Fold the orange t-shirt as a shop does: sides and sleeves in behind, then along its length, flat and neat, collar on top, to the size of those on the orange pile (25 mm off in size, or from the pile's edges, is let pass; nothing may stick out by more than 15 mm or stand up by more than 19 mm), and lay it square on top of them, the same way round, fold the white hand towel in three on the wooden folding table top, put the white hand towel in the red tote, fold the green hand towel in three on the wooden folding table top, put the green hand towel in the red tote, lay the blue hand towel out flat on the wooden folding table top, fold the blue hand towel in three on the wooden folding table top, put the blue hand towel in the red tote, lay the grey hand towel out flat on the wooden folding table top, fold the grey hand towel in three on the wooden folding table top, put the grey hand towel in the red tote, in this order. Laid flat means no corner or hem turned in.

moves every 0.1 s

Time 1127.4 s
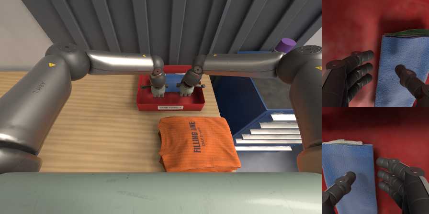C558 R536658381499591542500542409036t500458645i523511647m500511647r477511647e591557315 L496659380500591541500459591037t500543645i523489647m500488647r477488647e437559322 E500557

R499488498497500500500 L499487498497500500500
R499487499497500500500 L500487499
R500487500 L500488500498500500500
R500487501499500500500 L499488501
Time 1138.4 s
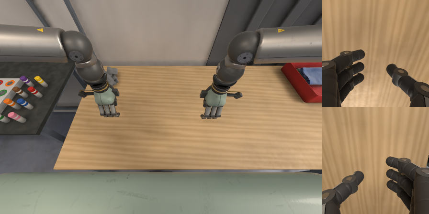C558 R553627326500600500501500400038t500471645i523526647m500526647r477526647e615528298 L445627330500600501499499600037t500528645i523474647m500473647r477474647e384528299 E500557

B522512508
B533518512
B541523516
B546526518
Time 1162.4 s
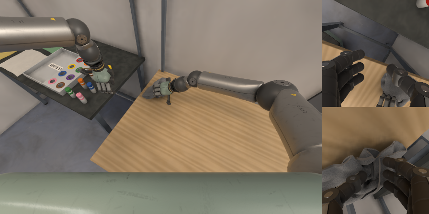C558 R497663383449575542414460468026t500477645i523521647m500520647r477520647e590581309 L433632367502599512511488599037t500528645i523474647m500473647r477474647e390531304 E500557

R497502500t500502500e492498504
R497501500t500503499e494501502
Rt500507498i500496499m500496499r500496499
Rt500510496i500494498m500494498r500494498
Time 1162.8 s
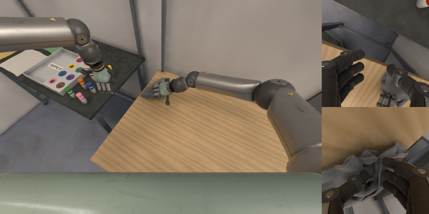C558 R495664383449575542414460468020t500481644i523519646m500518646r477518646e589581310 L433632367502599512511488599037t500528645i523474647m500473647r477474647e390532304 E500557

Rt500508498i500495499m500495499r500496499
Rt500504500m500498500
Rt500500501i500500501
Rt500498502m500501501r500500501
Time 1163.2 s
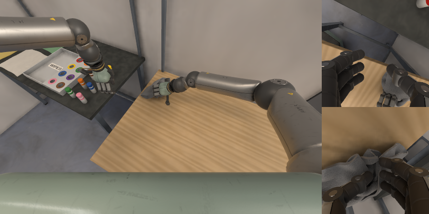C558 R495664383449575542414460468010t500487643i523515646m500514646r477515645e589581310 L433632367502599512511488599037t500528645i523474647m500473647r477474647e390531304 E500557

R501498499t500494501i500504501m500504501r500504501
R501497498t500487502i500511501m500511501r500511501
R501496497500501500500t500482501i500516500m500516500r500516500
R501495497499501501500t500484501m500514500r500514500
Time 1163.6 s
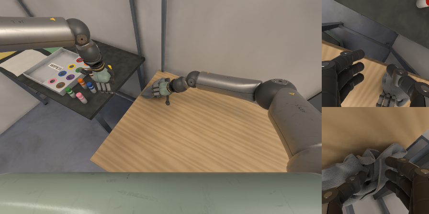C558 R496663383449575542414459469035t500474645i523527647m500526647r477526646e589581310 L433632367502599512511488599037t500528645i523474647m500473647r477474647e390531304 E500557

R501495498498503502500i500508500
R501496499498506504500
R501497498498508505500
R500496499497508506500
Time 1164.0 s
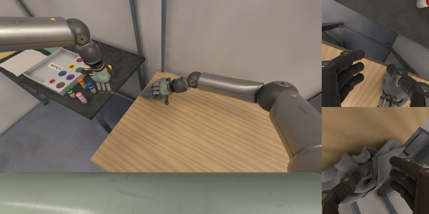C558 R496662382449574544414454477048t500467645i523532647m500532647r477532646e591582309 L433632367502599512511488599037t500528645i523474647m500473647r477474647e390531304 E500557

R500496500497508506500
R500497499497508505500
R499497499498506504500
R499497499498504503500
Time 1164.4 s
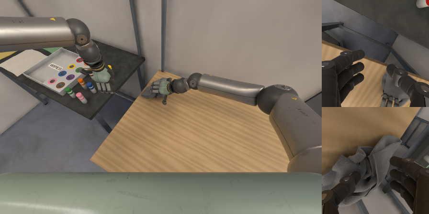C558 R495661383448572547416447488048t500466645i523532647m500532647r477532646e592584307 L433632367502599512511488599037t500528645i523474647m500473647r477474647e390531304 E500557

hold
hold
hold
R500500499500501498500
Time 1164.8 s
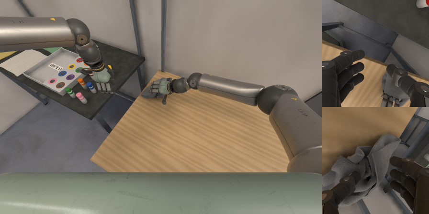C558 R495660383449572547416446491048t500466645i523532647m500532647r477532646e592584307 L433632367502599512511488599037t500528645i523474647m500473647r477474647e390531304 E500557

R499500499500503496500
R498501499499504493500
R497502498498505491500
R497502499498505490500
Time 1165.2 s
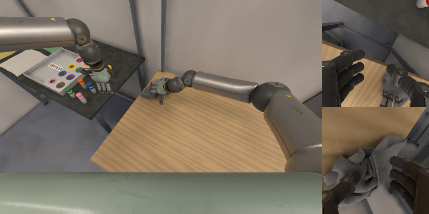C558 R494661383458577548411454496048t500466645i523532647m500532647r477532646e587583310 L433632367502599512511488599037t500528645i523474647m500473647r477474647e390531304 E500557

R497502499498505490500
R497502499498505490500
R497503498497505489500
R497503499497506489500
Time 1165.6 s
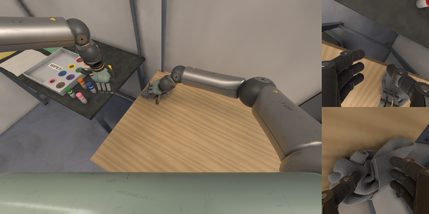C558 R493663383476585548405470505048t500466645i523532647m500532647r477532646e577582313 L433632367502599512511488599037t500528645i523474647m500473647r477474647e390531304 E500557

R497502499498506490500
R497502499498505490500
R497502499498505490500
R497503499498505490500
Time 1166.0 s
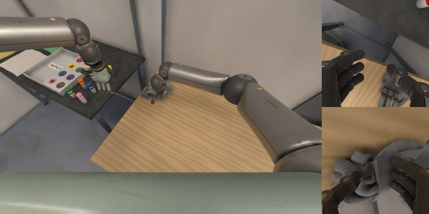C558 R492665383491588546402483513048t500466645i523532647m500532647r477532646e564581316 L433632367502599512511488599037t500528645i523474647m500473647r477474647e390531304 E500557

R497503499498505490500
R498502499498504491500
R499500498499503494500
R500499498500502497500
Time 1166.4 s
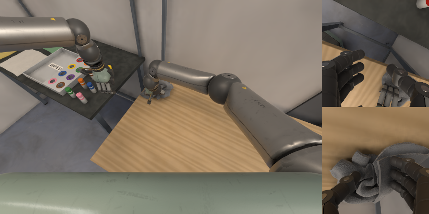C558 R492666383505589544402496519048t500466645i523532647m500532647r477532646e552580316 L433632367502599512511488599037t500528645i523474647m500473647r477474647e391531304 E500557

hold
hold
hold
R503499499t500502500i500498500m500498500r500499500
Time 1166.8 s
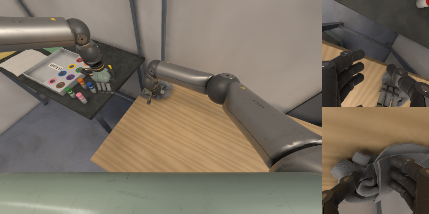C558 R491666383506589544402497520049t500466645i523532647m500532647r477532646e550580316 L433632367502599512511488599037t500528645i523474647m500473647r477474647e390531304 E500557

R505499498t500506500i500494500m500495500r500495500
R506500498t500509500i500491500m500492500r500492500
R506500498t500505500i500495500m500490500r500489500e502498501
R505499498t500505500i500495500m500495500r500496500e501497501
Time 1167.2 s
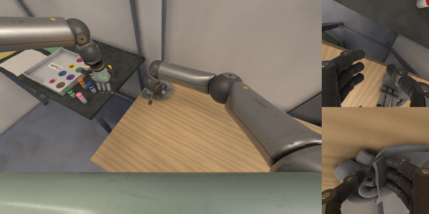C558 R494666383506589545402497520034t500473645i523525647m500524647r477524646e552580316 L433632367502599512511488599037t500528645i523474647m500473647r477474647e390531304 E500557

R505498498t500505500i500495500m500495500r500495500
R505499498t500504499i500498500m500499500r500499500
R504500498t500509498i500496499m500496499r500496499
Rt500513496i500493498m500493498r500493498
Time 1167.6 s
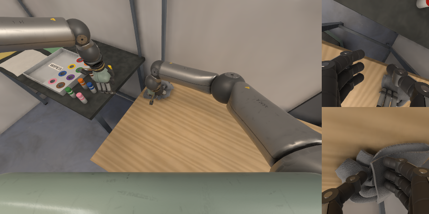C558 R495666382506589544402497520024t500479644i523521646m500521646r477521646e554580316 L433632367502599512511488599037t500528645i523474647m500473647r477474647e390532304 E500557

hold
Rt500507498m500495499
Rt500502500i500498500m500497500r500498500
Rt500499501r500500501
Rt500497502i500500501m500499501
hold
Rt500498501
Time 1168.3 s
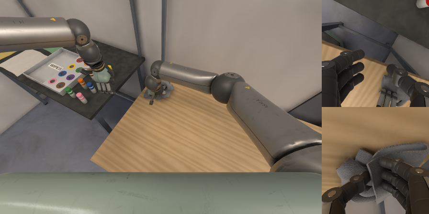C558 R495666382506589544402497520015t500484644i523516646m500516646r477517646e554580316 L433632367502599512511488599037t500528645i523474647m500473647r477474647e391532304 E500557

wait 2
Rt500498501
R502499499t500500501r500499500
R502497498t500504499i500498500m500497499r500497500
R503496497t500508497i500496499m500495498r500495499
R503496497t500509497i500495499r500495499
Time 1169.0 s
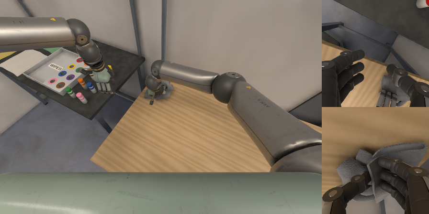C558 R495665382506589544402497520009t500487643i523514646m500514645r477514646e555580316 L433632367502599512511488599037t500528645i523474647m500473647r477474647e391532304 E500557

R504496497i500496499m500495499r500496499
R504497497i500497499r500497499
R503497498t500504499i500497500m500496500r500497500
R503498498r500497500
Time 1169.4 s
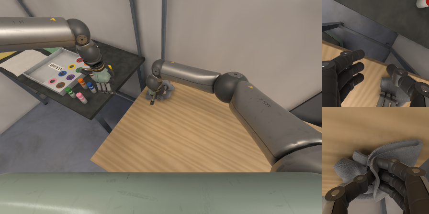C558 R496665381506589544402497520003t500491642i523510645m500512646r477511645e556579316 L433632367502599512511488599037t500528645i523474647m500473647r477474647e390532304 E500557

Ri500498500m500496499
Rt500504499i500497500m500495499r500497500
Ri500498499
Rt500505498i500498499
Ri500498499m500494498r500498499
hold
hold
Ri500499500
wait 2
R502496498
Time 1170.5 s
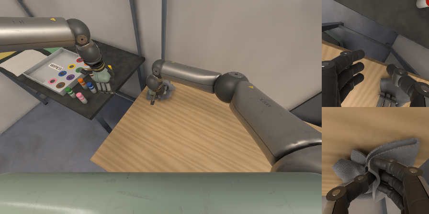C558 R496665381506589544402497520002t500492643i523507645m500511646r477507645e557579316 L433632367502599512511488599037t500528645i523474647m500473647r477474647e390532304 E500557

R502494497
R503491496
R504488495
R504487494
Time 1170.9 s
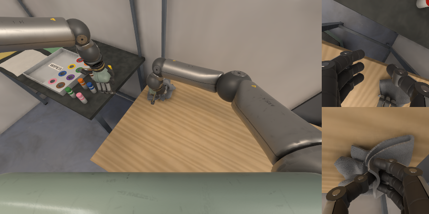C558 R497661380506589545402497520002t500492643i523506645m500511646r477507645e559578317 L433632367502599512511488599037t500528645i523474647m500473647r477474647e390532304 E500557

R504488494
R504488494
R504487495
R504487495499500500500
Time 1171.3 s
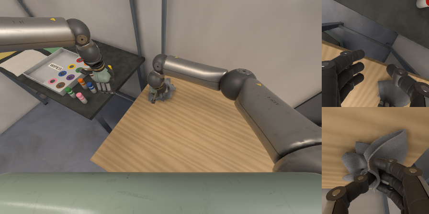C558 R499656378506589545402497520002t500492643i523506645m500511646r477507645e561577317 L433632367502599512511488599037t500528645i523474647m500473647r477474647e390532304 E500557

R503488495
R503490495
R502493496
R502496497
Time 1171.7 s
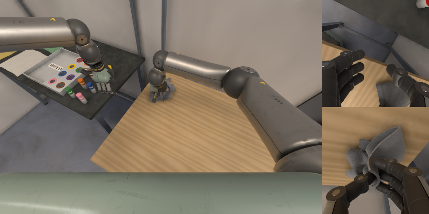C558 R499652376506590544402497520002t500492643i523506645m500511646r477507645e563575318 L433632367502599512511488599037t500528645i523474647m500473647r477474647e390532304 E500557

hold
hold
hold
hold
R503491496499498499500e501490503 L502498495
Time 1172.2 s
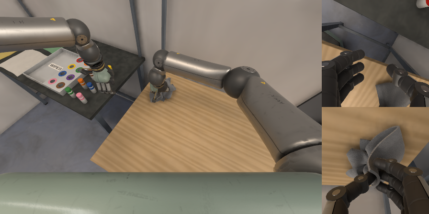C558 R500652376506590543402497519002t500492643i523506645m500511646r477507645e563575318 L433632367502599512511488599037t500528645i523474647m500473647r477474647e390532304 E500557

R505483492498496499500e505478506 L503497492
R507476490497494498500e508470507 L503496490
R509474488496492498500e510467506 L503495488499499501500
R509472488495491498500e509463505 L504495487
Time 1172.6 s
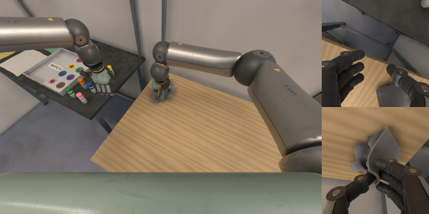C558 R502643372505591541401500511002t500492643i523506645m500511646r477507644e566563320 L434631363501599511511489599037t500528645i523474647m500473647r477474647e389531303 E500557

R510471487495491497500e509460504 L504495487
R510470487495492497500t500505498e507460502 L504495487500499500500e499502499
R509469486495492497500e507460499 L504495486e499498499
R510469487495491497500e508460497 L504495487499499500500
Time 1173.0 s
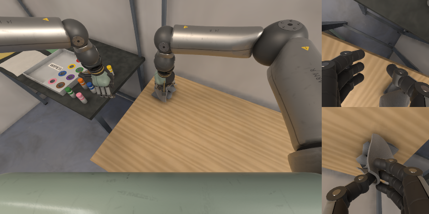C558 R506630367503594535400504498002t500492643i523506645m500511646r477507644e570545321 L435629358501599511509489599037t500528645i523474647m500473647r477474647e387530301 E500557

R511471486495491497500e507460495 L504496487499499501500
R511472486496492498500t500505498i500499500e507461493 L505496488
R512472486497492498500e508460490 L506497489
R512473484497491498500r500499500e508461488 L506497489499500500500
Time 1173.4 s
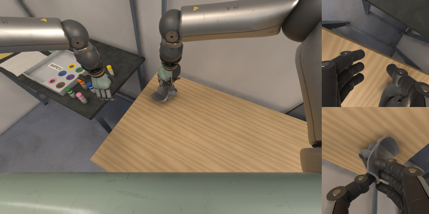C558 R511617360503596529402508483002t500492643i523506645m500511646r477506644e574527318 L437628353500600510509490599037t500528645i523474647m500473647r477474647e386529300 E500557

R513473483497491498500e509462486 L506497489
R514474484498491498500m500493498e510467486 L507497490499500500500
R514473484498491498500t500506498e510469484 L507497491
R514473483498491498500e511474484 L507497491499500500500
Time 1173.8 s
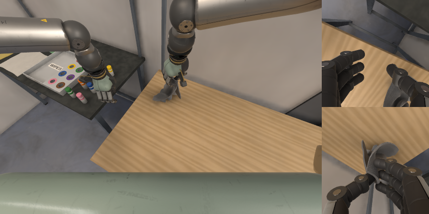C558 R516607354502596527405510471002t500492643i523506645m500511647r477506644e579512311 L439628349500600509509491599037t500528645i523474647m500473647r477474647e386528300 E500557

R514474483498491498500i500499500 L507498490
R514474483497491498500r500499500 L508498490499500500500
R514474483497491497500m500492497 L507498490
R514474484498491497500e511482484 L507497490499500500500
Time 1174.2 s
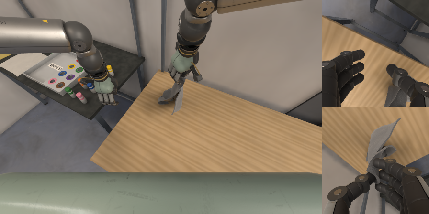C558 R522594346502597523411512456001t500493643i523505645m500512647r477505644e586504304 L442627345500600507508493599037t500528645i523474647m500473647r477474647e387528300 E500557

R514474483498492498500e509476479 L507497490499500500500
R513474482498492498500e510478479 L507497490499500500500
R513474482498491498500e512484481 L507498490499500500500
R514476482498490497500 L507498491499500500500
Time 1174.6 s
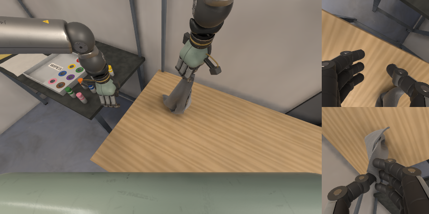C558 R528583339502598521418514444001t500493643i523505645m500512647r477505644e591495295 L445626341500600506508494599037t500528645i523474647m500473647r477474647e388527301 E500557

R515476482498490497500i500499500e511484478 L507499491498500500500
R515477481499490497500e510481474 L508499490
R515477479499489497500t500506497e512484474 L508499489499500500500
R515478477499489497500r500499500e513490478 L508498489499500500500
